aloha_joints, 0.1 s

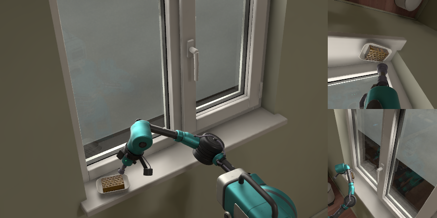R joints 134 24 -71 65 -97 93 -136, 571 -63 110, 45 17 -88, 0 98 18, 40. Torso joints 381. Camera -210 866 1152, 45 -71 -55, -86 -51 -4
[2.341, 0.415, -1.241, 1.132, -1.701, 1.625, -2.379, 1.00, 0.381]

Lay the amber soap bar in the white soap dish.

[2.355, 0.468, -1.220, 1.269, -1.715, 1.596, -2.306, 1.00, 0.381]
